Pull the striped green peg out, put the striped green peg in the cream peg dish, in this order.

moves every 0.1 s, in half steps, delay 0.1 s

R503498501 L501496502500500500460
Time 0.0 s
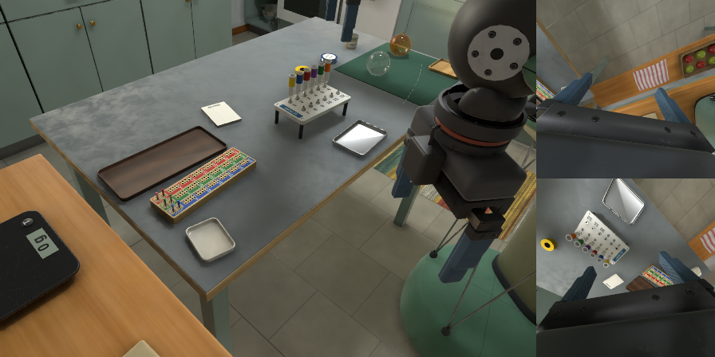C542 R539576456500600500515500401110e580540574 L544581319500600500515500401110e646544245

L489498513500498500460
L468502530500492500460
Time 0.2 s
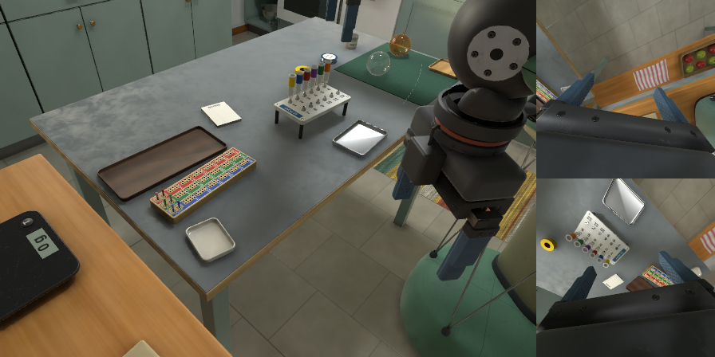C542 R540576456500600500515500401110e579540574 L544581319500600500515500401082e645544246

R500498504 L443506550500486500460
R500498504 L424508565500484500460
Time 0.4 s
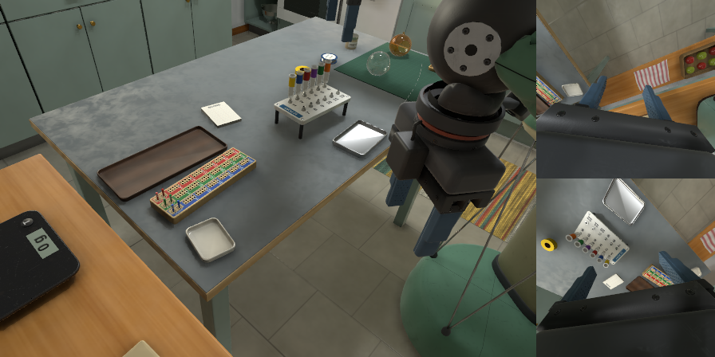C542 R539576456500600500515500401110e580540574 L536583326500600500521500402033e638544249

L410512574498482501473e392492566
L410514574498480501500e398496567
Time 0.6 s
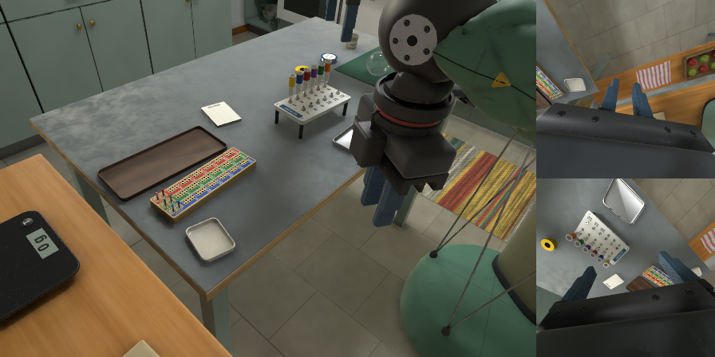C542 R539576456500600500515500401110e580540574 L528584331501600500526500403016e628543255

L412514573499480503500e399496574
L414516573501480502500
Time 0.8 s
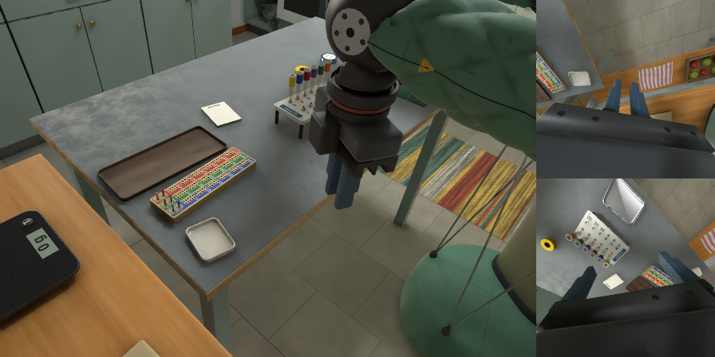C542 R539576456500600500515500401110e580540574 L517586341501600500534499406016e619542261

R504496500 L414518573501480502500
L411522572501480502500
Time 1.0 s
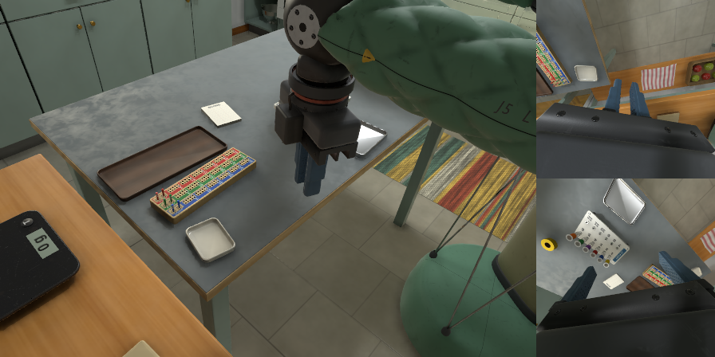C542 R539576456500600500515500401110e580540574 L508589348501600500541500409016e610542269

R502498499 L411524572499480503500
L415528570499482503500e415514592
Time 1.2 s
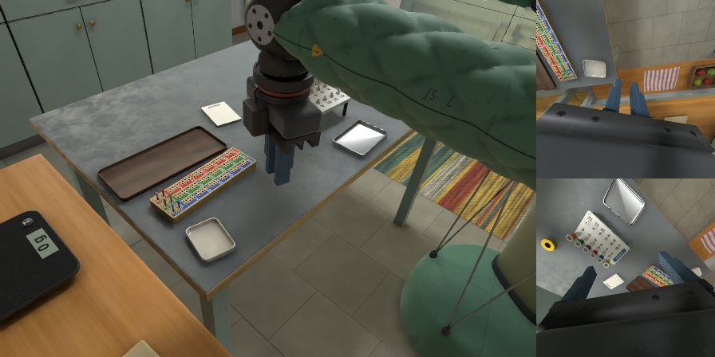C542 R539576456500600500515500401110e580540574 L500591354501600500546500411016e601543277

L415530570499482503500e420512597
L416532567501480502500e421516603
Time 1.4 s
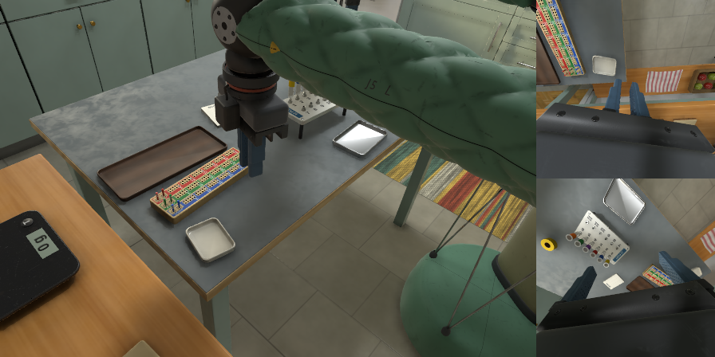C542 R539576456500600500515500401110e580540574 L491594361501600500552500414016e594544286

L417536566501480502500
L419542565499480503500
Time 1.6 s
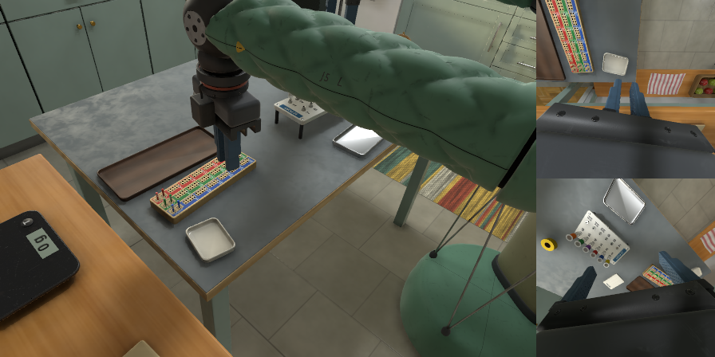C542 R539576456500600500515500401110e580540574 L482598368501600500558500419016e587545296

L422548562499480503500
L423552561499480503500
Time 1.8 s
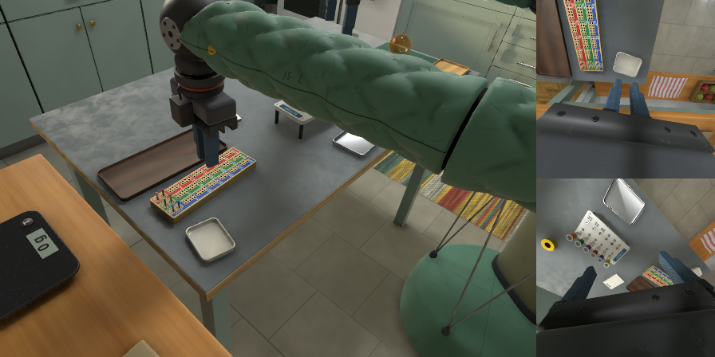C542 R539576456500600500515500401110e580540574 L474603375501600500564499423016e581548306

L428562556501480502500
L432570552501482502500e447546623
